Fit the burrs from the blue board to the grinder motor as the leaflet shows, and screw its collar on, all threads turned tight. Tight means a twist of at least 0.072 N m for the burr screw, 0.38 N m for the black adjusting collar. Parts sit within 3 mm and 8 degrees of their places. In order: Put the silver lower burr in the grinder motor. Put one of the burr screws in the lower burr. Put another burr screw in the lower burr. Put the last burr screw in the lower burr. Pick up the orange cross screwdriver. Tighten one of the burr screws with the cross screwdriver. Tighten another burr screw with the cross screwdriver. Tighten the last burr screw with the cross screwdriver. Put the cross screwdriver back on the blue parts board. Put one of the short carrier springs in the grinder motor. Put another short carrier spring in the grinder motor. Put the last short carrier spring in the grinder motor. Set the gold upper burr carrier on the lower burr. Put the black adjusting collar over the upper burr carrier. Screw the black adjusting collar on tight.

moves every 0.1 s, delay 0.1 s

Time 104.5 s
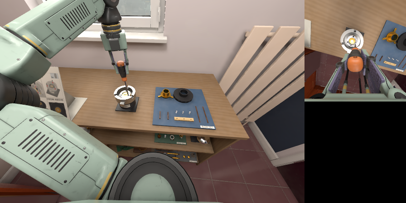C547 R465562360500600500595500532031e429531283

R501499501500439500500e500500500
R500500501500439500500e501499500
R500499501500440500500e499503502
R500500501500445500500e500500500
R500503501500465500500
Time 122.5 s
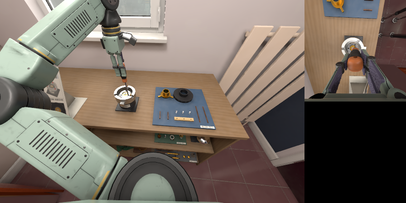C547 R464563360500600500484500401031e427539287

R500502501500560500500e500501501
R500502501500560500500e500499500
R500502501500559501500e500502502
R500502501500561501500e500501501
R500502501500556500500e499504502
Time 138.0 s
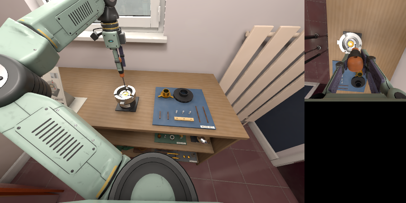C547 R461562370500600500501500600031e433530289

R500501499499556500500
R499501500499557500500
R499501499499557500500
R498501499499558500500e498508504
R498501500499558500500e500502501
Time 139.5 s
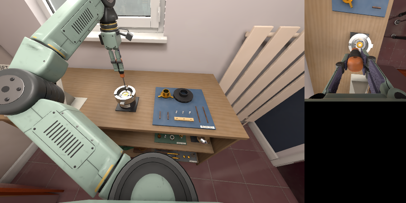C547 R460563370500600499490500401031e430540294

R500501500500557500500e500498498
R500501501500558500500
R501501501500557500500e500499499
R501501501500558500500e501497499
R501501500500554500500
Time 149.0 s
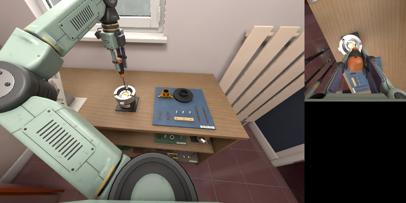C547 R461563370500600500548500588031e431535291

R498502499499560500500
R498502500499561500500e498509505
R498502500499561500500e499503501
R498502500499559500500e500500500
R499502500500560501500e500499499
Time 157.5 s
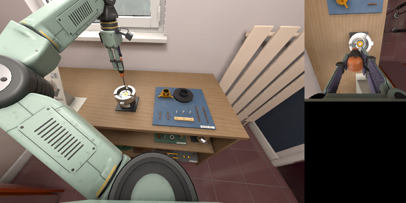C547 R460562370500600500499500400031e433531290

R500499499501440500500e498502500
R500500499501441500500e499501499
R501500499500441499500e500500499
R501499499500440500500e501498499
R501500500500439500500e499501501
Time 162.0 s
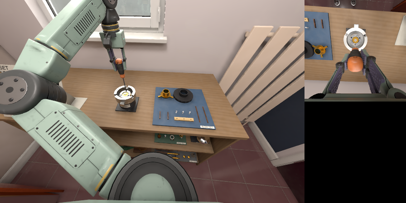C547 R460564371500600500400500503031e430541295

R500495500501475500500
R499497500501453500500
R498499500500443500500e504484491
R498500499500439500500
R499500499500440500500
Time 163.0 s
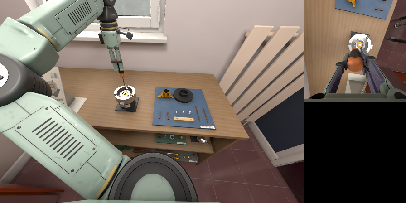C547 R460562370500600500521500402031e433530289

R500499499500440500500e499502500
R501499499500439500500e500500499
R501500499500441500500e499502500
R501500499500441501500
R501500500500440500500e500500499
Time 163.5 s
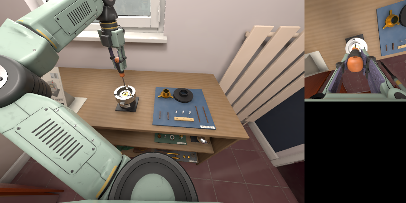C547 R460562370500600500597500477031e433530289

R501499500501441500500e499502501
R501500500500440500500e499503501
R501500500500440500500e500501502
R501500500500441500500e500500501
R501500501500441500500e500502502
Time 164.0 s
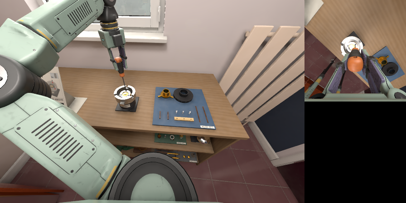C547 R460562370500600500563500578031e433530289

R501499501500441500500e501498500
R501500501500444500500e500501502
R500503501500464500500
R500506500500491500500e497507502
R500504499500523500500e495512504
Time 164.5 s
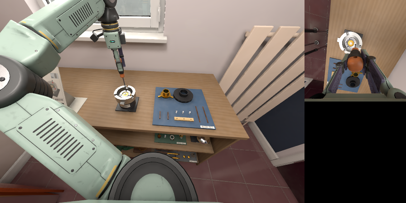C547 R461563370500600500482500598031e433531289

R500502499500547500500e495513505
R499502499499557500500
R499502499499560500500
R499502499499560500500
R498502499499560500500
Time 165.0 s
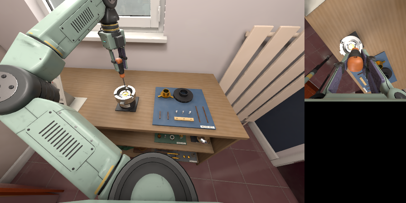C547 R461563370500600500567500574031e430537292

R498502500499560500500e499502500
R498502500499560500500
R498502500499561500500e500498499
R499502500499560501500e501498500
R499502500500560501500e501496498
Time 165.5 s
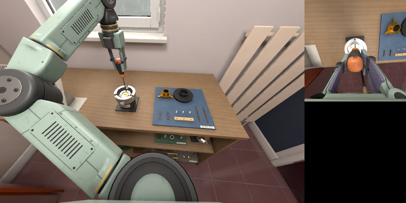C547 R460564370501600500596499472031e430540293

R499502501499560501500e501500501
R499502502499559500500e501501502
R499502502499560500500e501499501
R499502501500561500500
R500502501500560501500e500499500
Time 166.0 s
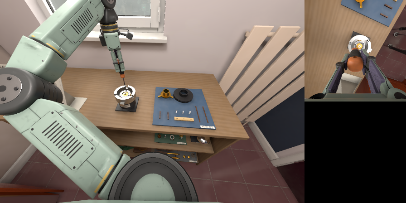C547 R460564370501600500517500401031e430539293

R500502502500559501500
R500502501500560500500e500500499
R500502501500560500500e501499500
R501502501500561500500e500501500
R501502501500559500500e500499500
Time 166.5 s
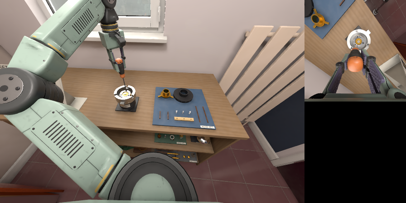C547 R460563371500600500419500441031e430539294

R501502501500556500500
R501502500500534500500
R500502500500513500500
hold
hold
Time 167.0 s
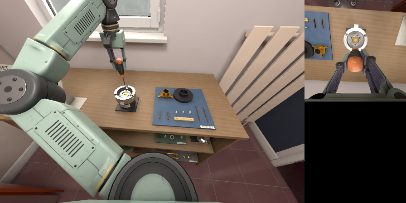C547 R460564371500600500400500503031e430541295

R500498501
R500496501500495500500
R500495500500474500500
R499497499501452500500
R499499499501442500500e503484490
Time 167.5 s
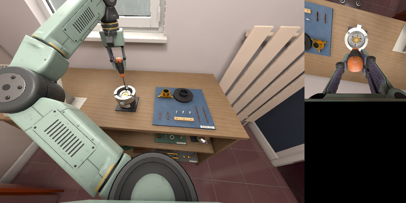C547 R460562371500600500402500478031e431539295

R498500500500440500500
R499499500500441500500
R499500499500440500500
R500500498500441500500e502491494
R499499498500440500500e501494496
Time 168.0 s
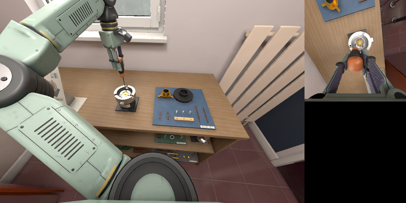C547 R460562370500600500477499403031e433531290

R500500499501440500500e499501499
R500500499501440500500
R500500499500441500500e500500499
R501499499500440500500e499501501
R501500500500440500500e498503500
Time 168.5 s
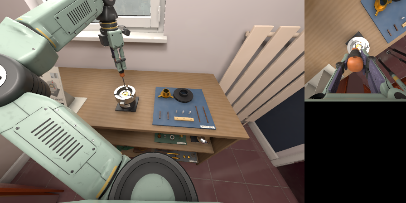C547 R460562370500600500578500437031e433530289

R501499500500441500500e500499498
R501499499500440500500e500499499
R501500499500440500500e499501500
R501500500500441500500e500500500
R501500501500440500500e500502501
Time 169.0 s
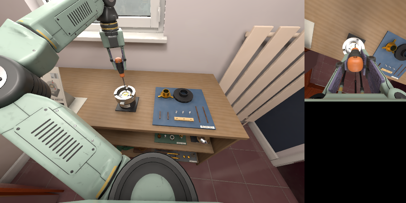C547 R460563369500600500591500541031e433530289

R501499501500439500500e501500501
R501500501500440500500e500501501
R501500501500441500500e501498500
R501501501500444500500e500501501
R500503500500465500500
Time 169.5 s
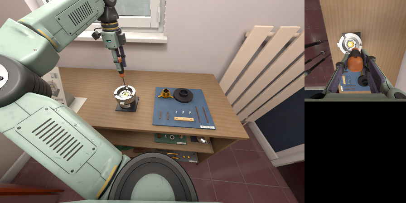C547 R461562370500600500502500600031e433530289

R500505500500492500500e497506501
R500504499500521500500
R500502499500544500500
R499502499499554500500
R499502500499556500500e497510505
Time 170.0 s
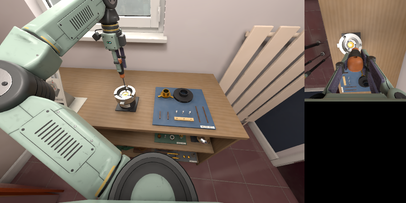C547 R461563370500600501525499597031e431534290

R499502499499557500500
R499502499500557500500
R498502500499557500500
R498502500499556500500e499503501
R498502500499557500500
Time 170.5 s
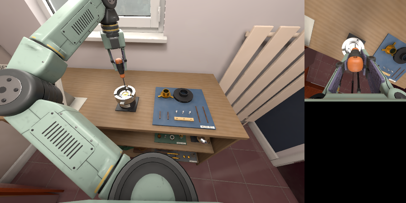C547 R460564370500600500596500527031e430540293

R498502500500556500500e500498498
R498502501499556500500
R499502501499556501500e501499500
R499502501500556501500e501497500
R499502501500557500500
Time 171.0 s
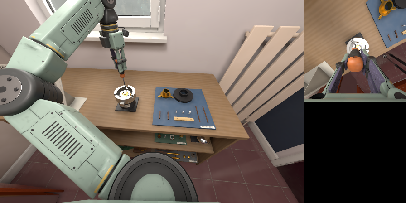C547 R460564370500600500572500431031e430540293

R499502501500558500500e500500501
R500502502500557501500
R500502501500557501500e501498500
R500502502500556501500e501497500
R500502501500556500500
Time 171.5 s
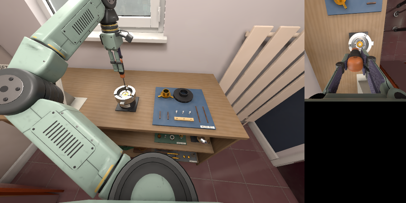C547 R460564370500600500475500403031e430540294

R500502501500551500500e500500500
R500502501500533500500e502493496
hold
hold
hold
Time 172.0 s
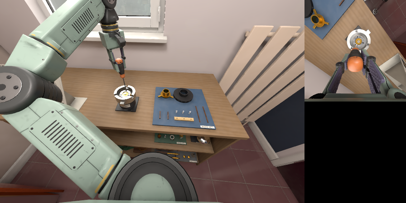C547 R460563371500600500425500434031e430538293

R500502501500525500500
R501502501500545500500e498506503
R501502501500533500500
R500502500500513500500
hold
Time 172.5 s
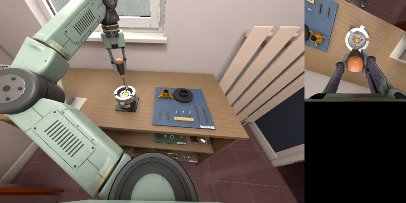C547 R460564371500600500404500472031e430540295

hold
R500502500500524500500
R501502500500544500500
R500502500500533500500
hold
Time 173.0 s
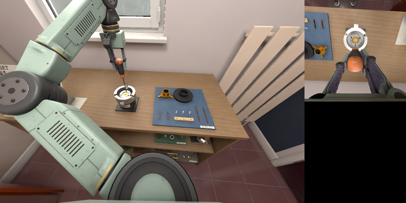C547 R460564371500600500401500511031e430542296

hold
hold
R500498501
R500495501500496500500
R500495500500476500500
R499498499500453500500e502487492
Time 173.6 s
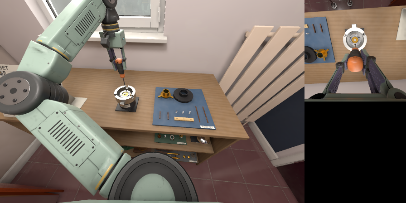C547 R460563371500600500401500513031e430542296

R498500500500443500500
R499500500501442500500
R499499499501441500500
R499499499500441500500
R499500499500442500500e506483491
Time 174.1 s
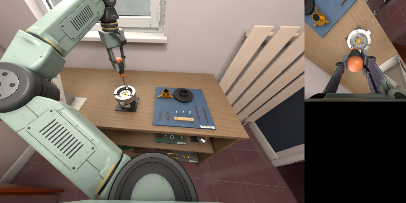C547 R460562370500600500436500423031e431535292

R499501499500445500500
R500503499501465500500
R500505500500491500500
R500504501500516500500
R500502501500534500500
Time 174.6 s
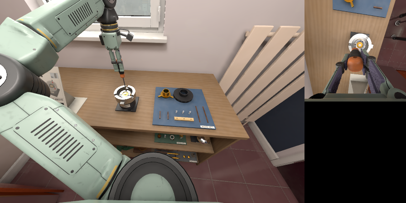C547 R460563370500600500504500400031e433530289

R500502501500541500500
R500502501500540500500
R500502501500526500500
hold
hold
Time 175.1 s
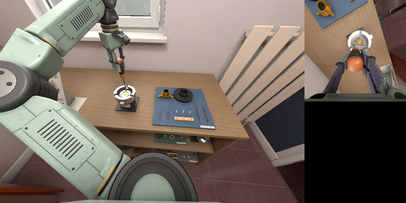C547 R460564371500600500446500416031e431535291

hold
R500498500500489500500
R499494497502478500500
R498488483508478498500
R499484469515483497500e475504453
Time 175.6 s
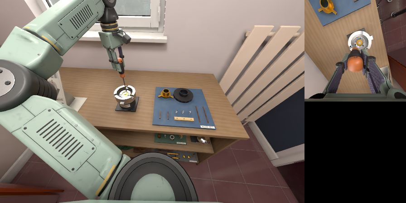C547 R460563370500600501459501409031e432533290

R506485467515483496500e475513458
R516490475512482494500e482516474
R531495481510477493500e491507482
R543497482510473491500e497499486
R552501485509473489500e499502499
